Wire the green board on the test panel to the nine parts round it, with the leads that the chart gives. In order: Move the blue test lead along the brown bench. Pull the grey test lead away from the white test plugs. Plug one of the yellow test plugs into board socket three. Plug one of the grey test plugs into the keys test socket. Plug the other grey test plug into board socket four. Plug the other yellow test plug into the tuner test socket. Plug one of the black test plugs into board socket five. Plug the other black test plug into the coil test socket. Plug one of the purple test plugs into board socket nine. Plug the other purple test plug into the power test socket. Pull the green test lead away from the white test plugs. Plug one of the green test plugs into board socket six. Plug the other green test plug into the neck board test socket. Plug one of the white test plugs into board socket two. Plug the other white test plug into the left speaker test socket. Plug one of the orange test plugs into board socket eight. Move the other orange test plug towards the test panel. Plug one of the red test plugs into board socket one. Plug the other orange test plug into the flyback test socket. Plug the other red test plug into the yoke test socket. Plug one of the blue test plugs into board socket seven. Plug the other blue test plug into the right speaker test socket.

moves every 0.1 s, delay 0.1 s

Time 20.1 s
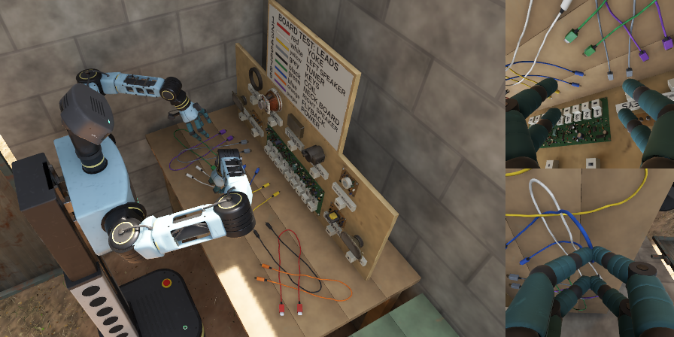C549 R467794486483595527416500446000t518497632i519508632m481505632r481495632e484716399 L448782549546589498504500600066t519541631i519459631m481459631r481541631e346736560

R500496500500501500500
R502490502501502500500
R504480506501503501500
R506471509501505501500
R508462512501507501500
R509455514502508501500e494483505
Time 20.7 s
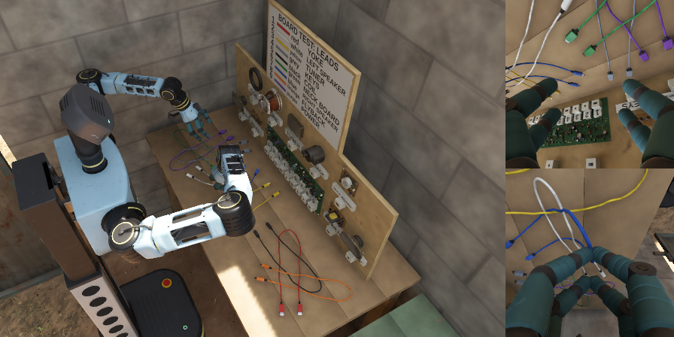C549 R468789488483594528415500448000t518497632i519508632m481505632r481495632e484715399 L448782549546589498504500600066t519541631i519459631m481459631r481541631e346736560

R510452516502509501500
R511450517502509501500
R511449516502509501500
R511449516503509501500e492483507
R509449514503510501500
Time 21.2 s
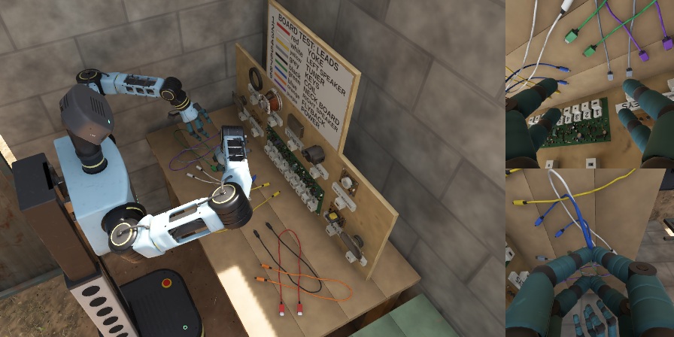C549 R472771494485594532409500458000t518497632i519508632m481505632r481495632e481709401 L448782549546589498503500600066t519541631i519459631m481459631r481541631e346736560

R508450512503510501500
R506450510504510501500
R506451508504510501500
R505452507504510501500e491483502
R504452506504510501500e490482503
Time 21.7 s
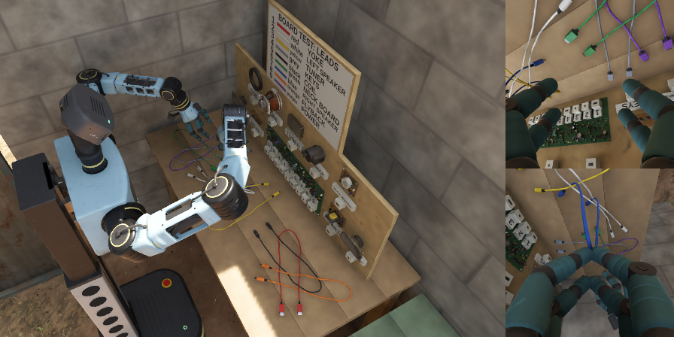C549 R476752500489592538404500471000t518497631i519508632m481505632r481495632e478702402 L448782549546589498504500600066t519541631i519459631m481459631r481541631e346736560

R503452506505509501500e489482503
R503452506505509501500
R504455505504509500500
R503460504504508500500
R502469503503507500500
